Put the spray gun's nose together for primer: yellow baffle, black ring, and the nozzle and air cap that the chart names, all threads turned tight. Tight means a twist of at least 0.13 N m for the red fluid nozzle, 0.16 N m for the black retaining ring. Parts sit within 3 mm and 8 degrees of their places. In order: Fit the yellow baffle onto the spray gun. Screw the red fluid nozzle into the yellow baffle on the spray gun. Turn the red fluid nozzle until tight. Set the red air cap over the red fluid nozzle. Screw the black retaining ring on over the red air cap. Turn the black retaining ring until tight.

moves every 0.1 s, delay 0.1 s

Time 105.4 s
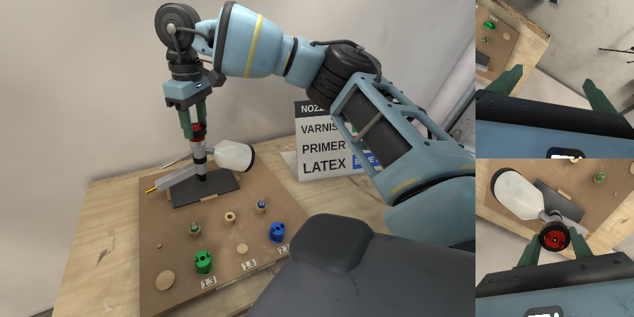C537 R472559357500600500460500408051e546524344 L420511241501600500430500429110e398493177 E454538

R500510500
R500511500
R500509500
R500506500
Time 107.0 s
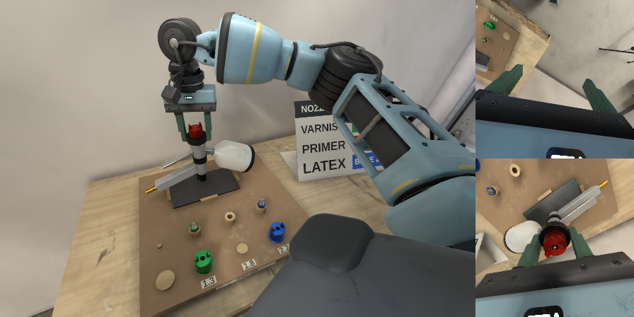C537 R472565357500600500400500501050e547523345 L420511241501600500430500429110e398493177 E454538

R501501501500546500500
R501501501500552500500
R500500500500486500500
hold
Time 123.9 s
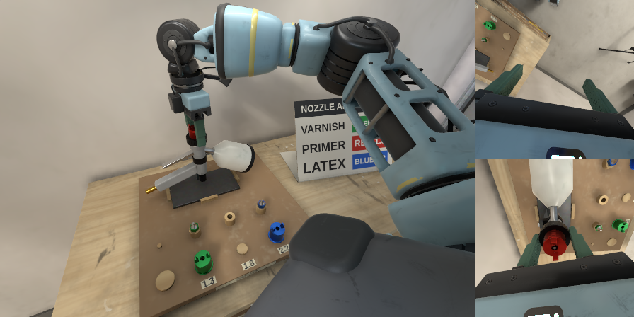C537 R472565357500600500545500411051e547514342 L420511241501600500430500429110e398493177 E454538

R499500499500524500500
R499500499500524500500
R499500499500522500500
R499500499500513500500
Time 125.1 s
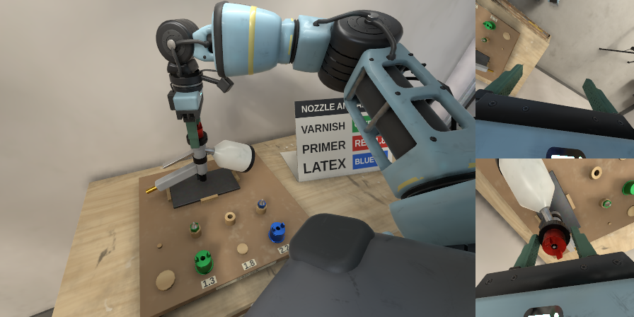C537 R471565357501600500507500400058e547512341 L420511241501600500430500429110e398493177 E454538

R500500500500477500500
R500500500500456500500
R500500500499447500500e501503501
R501500500499446500500
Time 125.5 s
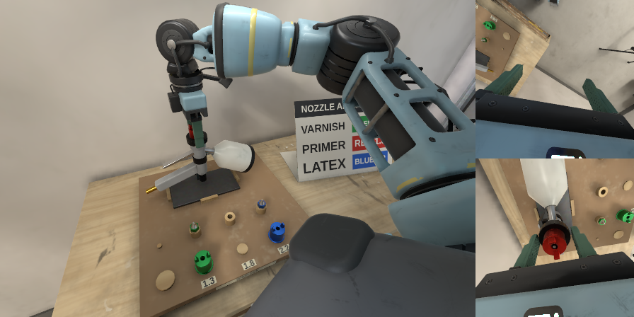C537 R471565357500600500559499419058e547514342 L420511241501600500430500429110e398493177 E454538

R500500500500446500500
R500501500500446500500
R500500500500446500500
R500500500500446500500e501503501
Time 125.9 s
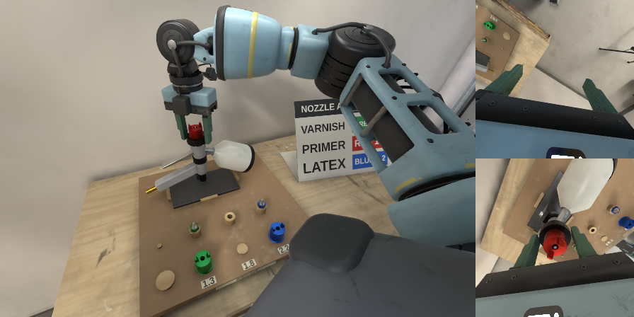C537 R471565357500600500600500499058e547517343 L420512241501600500430500429110e398493177 E454538

R500500500500446500500
R500500500500446500500
R500501500500446500500
R500501500500446500500
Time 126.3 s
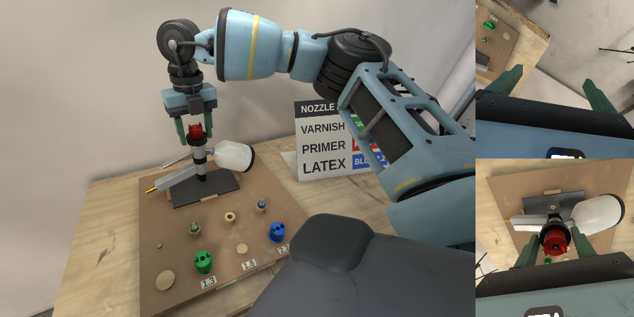C537 R471565357500600501575500566058e547519343 L420512241501600500430500429110e398493177 E454538

R500500500500446500500e500503501
R500500500499446500500
R500500500499446500500
R500500500500448500500
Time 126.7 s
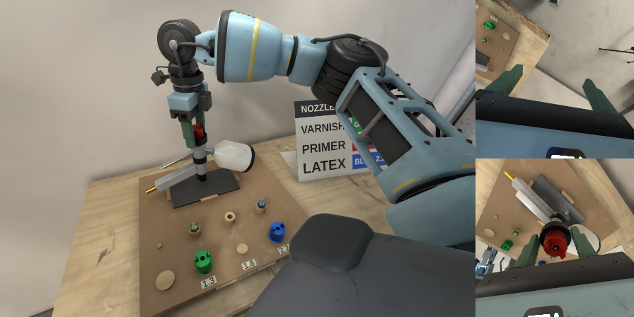C537 R471565357500600500502500600058e547522344 L420512241501600500430500429110e398493177 E454538

R500500500500457500500e501501500
R500500500500469500500
R500499500500484500500
R500500500
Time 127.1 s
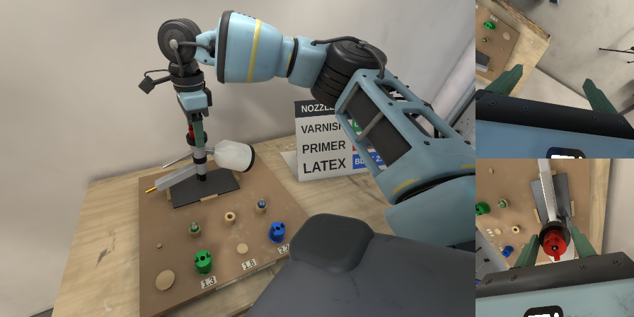C537 R471565357500600500455500589058e547522344 L420511241501600500430500429110e398493177 E454538

hold
R499500500500500500483
hold
R500500500
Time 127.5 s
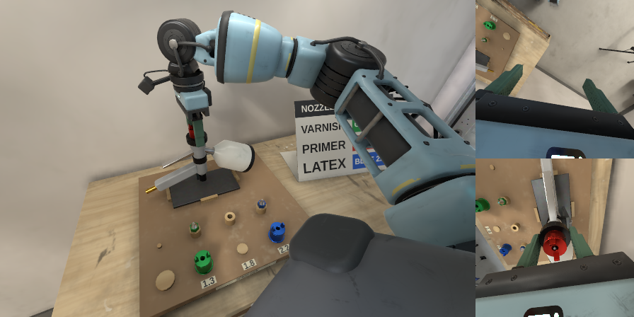C537 R471565357500600500455500589051e547522344 L420511241501600500430500429110e398493177 E454538

hold
R500500500500502500500
R500500500500510500500
R500500500500518500500
R500500500500522500500
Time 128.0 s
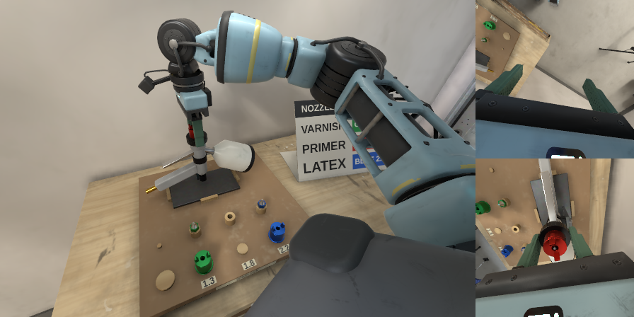C537 R471565357500600500464500593051e547522344 L420511241501600500430500429110e398493177 E454538

R500500500500523500500
R500500500500523500500
R500500500500522500500
R500500500500522500500e500496499
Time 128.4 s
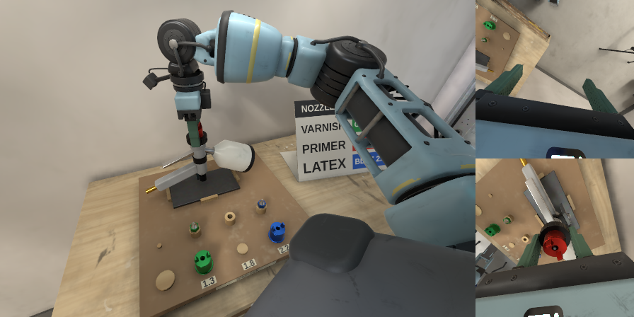C537 R471565357500600500499500600051e547521344 L420511241501600500430500429110e398493177 E454538

R500500500500523500500
R500500500501523500500
R500500500501522500500
R500500499500522500500
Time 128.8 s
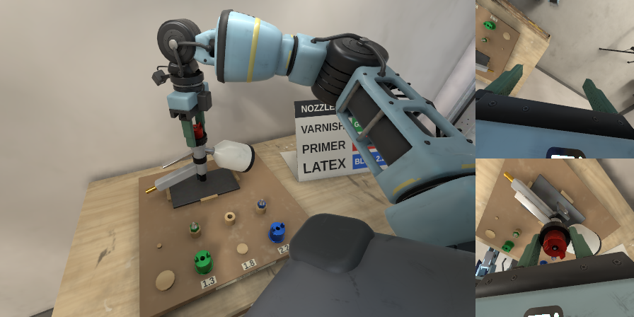C537 R471565357500600500533500594051e547520344 L420511241501600500430500429110e398493177 E454538

R500500499501522500500
R500500499501522500500
R500500499500521500500e500496499
R500500499500513500500
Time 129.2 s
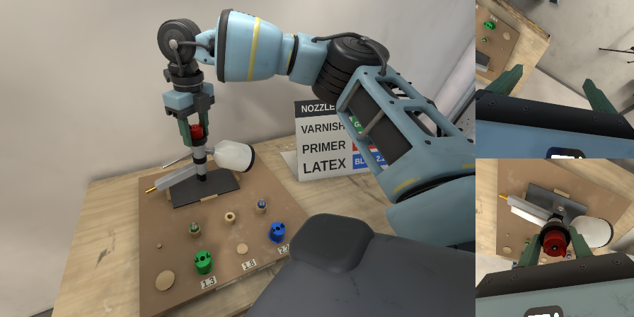C537 R471565357500600500563500578051e547519343 L420511241501600500430500429110e398493177 E454538

hold
hold
R500500499501509500500
R500500499501519500500
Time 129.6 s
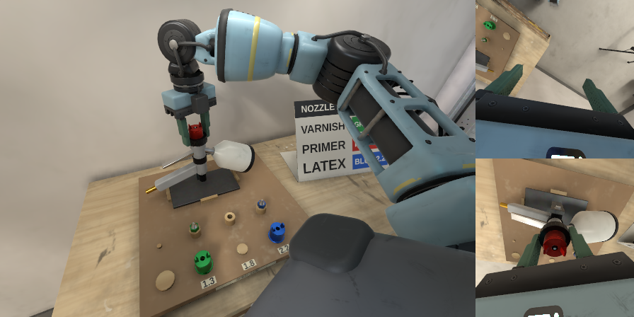C537 R471565357500600500570500571051e547519343 L420512241501600500430500429110e398493177 E454538

R500500499500522499500
R500500499500522499500
R500500499500523499500
R500500499500523499500
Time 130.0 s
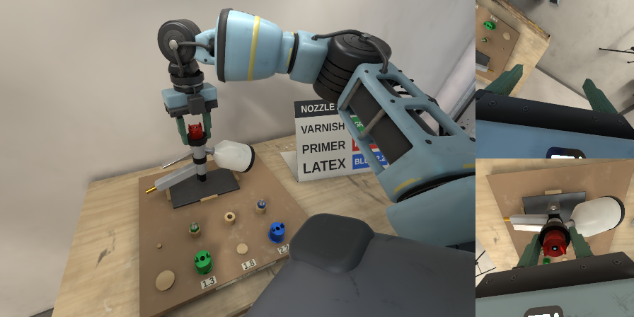C537 R471565357500600500592500539051e547519343 L420512241501600500430500429110e398493177 E454538

R500500499501522499500e499494498
R500500499501522499500
R499500499500522499500
R499500499500522499500
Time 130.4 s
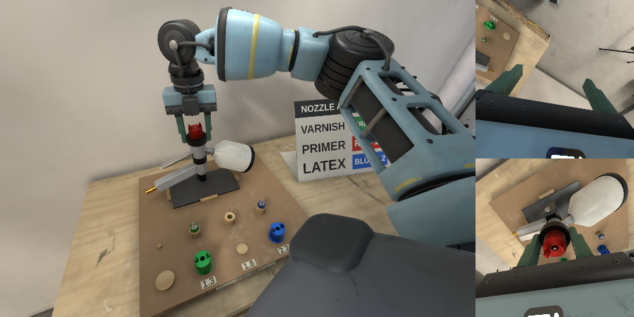C537 R471565357500600500599500510051e547517343 L420512241501600500430500429110e398493177 E454538

R499500499500522499500
R499500499500523499500
R499500499500523499500
R499500499500521499500
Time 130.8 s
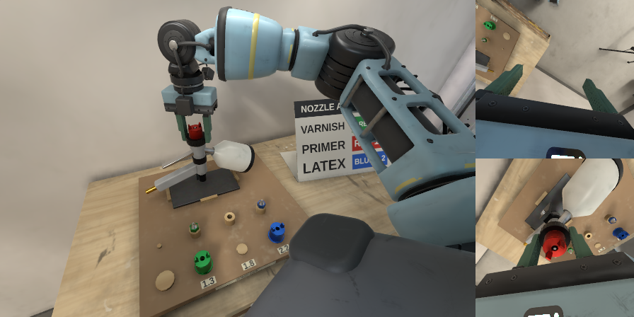C537 R471565357500600500597500475051e547517343 L420512241501600500430500429110e398493177 E454538

R499500499500512499500
hold
hold
R499500499500510499500e498495498
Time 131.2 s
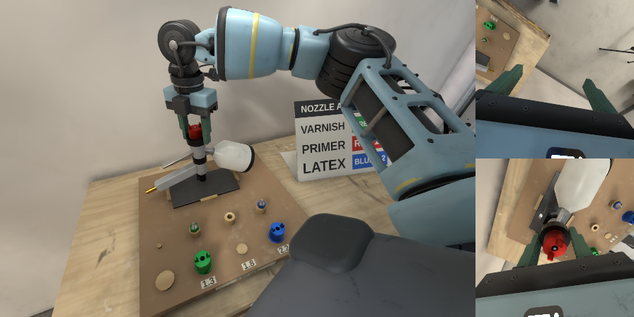C537 R471565357500600500592500461051e547517343 L420512241501600500430500429110e398493177 E454538

R499500499500520499500
R499500499500523499500
R499500499500523500500
R499500499500523500500
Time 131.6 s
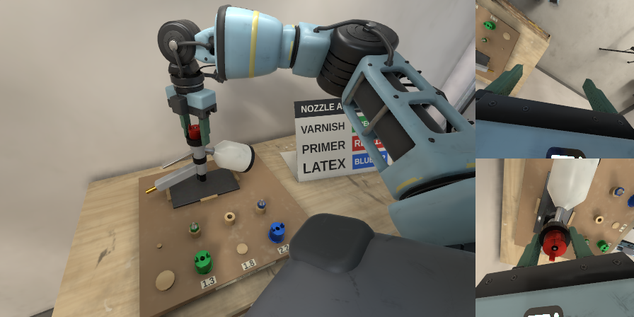C537 R472565357500600501577500436051e547515342 L420512241501600500430500429110e398493177 E454538

R499500499500523500500
R499500499499524500500
R499500499499524500500
R499500499500523500500
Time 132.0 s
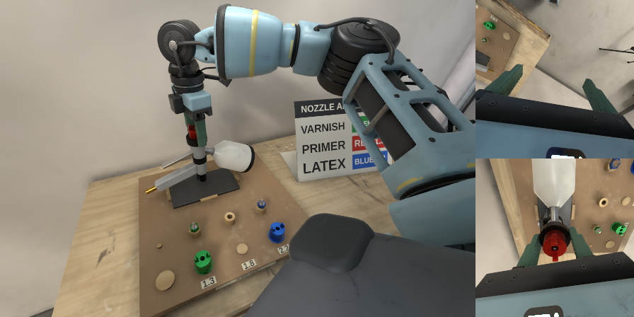C537 R472565357500600500549500413051e547514342 L420512241501600500430500429110e398493177 E454538

R498500499500523500500e498493497
R498500499499523500500
R499499499500522500500
R499499499500513500500
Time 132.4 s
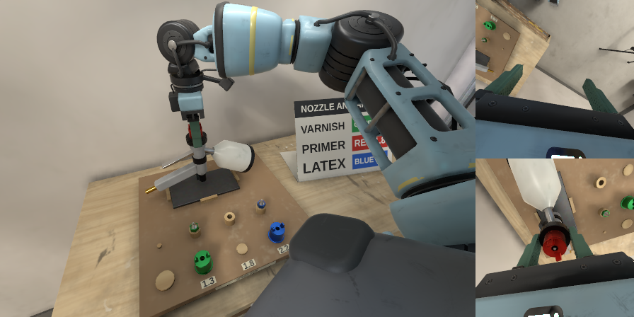C537 R472565357500600500515500401051e547512341 L420511241501600500430500429110e398493177 E454538

R498499499499504500500
hold
hold
R499500500500500500500
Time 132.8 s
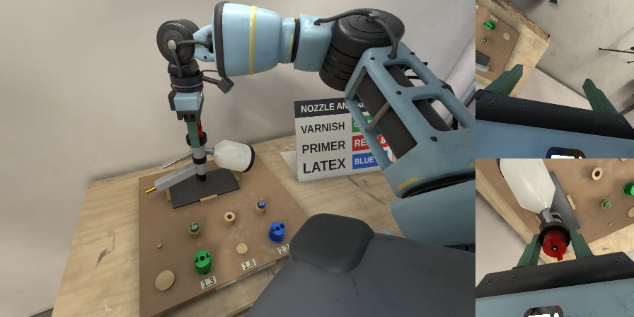C537 R472565357500600500506500400051e547512341 L420511241501600500430500429110e398493177 E454538

hold
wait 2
R499500500500499500510
R499500500500499500507
R500500500500498500500
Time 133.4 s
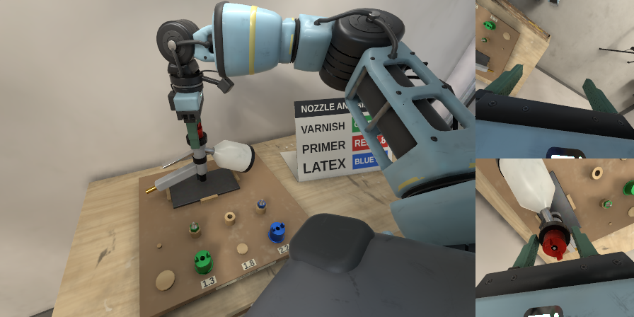C537 R471565357500600501507501400059e547512341 L420511241501600500430500429110e398493177 E454538

R500500500499481500500
R500500500499459500500
R500500500500448500500
R500500500500446500500
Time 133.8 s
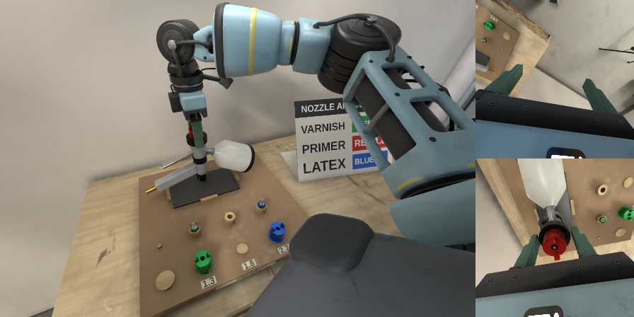C537 R471565357500600500564500423058e547514342 L420511241501600500430500429110e398493177 E454538

R500500500500446500500e501503501
R500500500500446500500
R499500500500446500500
R500501500500446500500
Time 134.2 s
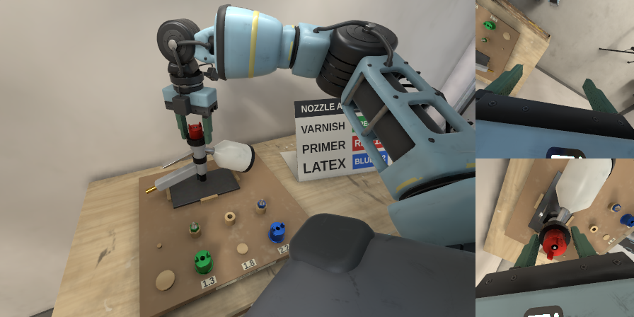C537 R471565357500600500599500485058e547517343 L420511241501600500430500429110e398493177 E454538

R500500500500446500500
R500500500500446499500e499503501
R500500500500446499500
R500500500500446500500
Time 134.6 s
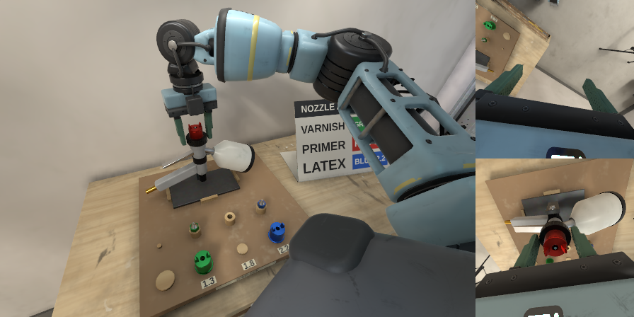C537 R471565357500600501578499563058e547519343 L420512241501600500430500429110e398493177 E454538

R500500500499446500500
R500501500499446500500e500504501
R500501500500446500500
R500499500500447500500
